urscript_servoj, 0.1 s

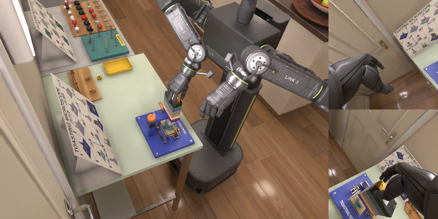R joints 129 6 -114 117 79 -63 107, 418 73 248, 0 0 -100, 99 15 0, 32, tips 15 16 105, 20 61 106, 5 61 106, -9 35 54, -18 33 49. L joints 142 66 -110 112 95 -81 43, 471 282 419, 0 0 -100, -100 4 0, 33, tips 13 -8 105, 12 -70 105, 5 -37 62, -9 -34 56, -18 -33 50. Torso joints 739. Base. Camera 927 605 1046, -41 -50 -76, -81 58 6
servoj([2.2540, 0.0987, -1.9931, 2.0470, 1.3734, -1.0987, 1.8657]) # right
rq_move(152) # right
set_thumb([0.015, 0.016, 0.105]) # right
set_index([0.020, 0.061, 0.106]) # right
set_middle([0.005, 0.061, 0.106]) # right
set_ring([-0.009, 0.035, 0.054]) # right
set_little([-0.018, 0.033, 0.049]) # right
servoj([2.4869, 1.1486, -1.9229, 1.9558, 1.6529, -1.4149, 0.7491]) # left
rq_move(151) # left
set_thumb([0.013, -0.008, 0.105]) # left
set_index([0.012, -0.070, 0.105]) # left
set_middle([0.005, -0.037, 0.062]) # left
set_ring([-0.009, -0.034, 0.056]) # left
set_little([-0.018, -0.033, 0.050]) # left
set_torso([0.739])
set_base([0.000, 0.000, 0.0000])

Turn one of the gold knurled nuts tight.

servoj([2.1967, 0.2775, -2.0123, 2.0825, 1.3351, -0.7642, 1.2602]) # right
rq_move(156) # right
set_thumb([0.013, 0.017, 0.105]) # right
set_middle([0.006, 0.061, 0.105]) # right
set_ring([-0.009, 0.034, 0.054]) # right
set_little([-0.018, 0.033, 0.050]) # right
rq_move(152) # left
set_thumb([0.013, -0.008, 0.104]) # left
set_little([-0.017, -0.032, 0.049]) # left
set_base([0.000, 0.000, -0.0003])
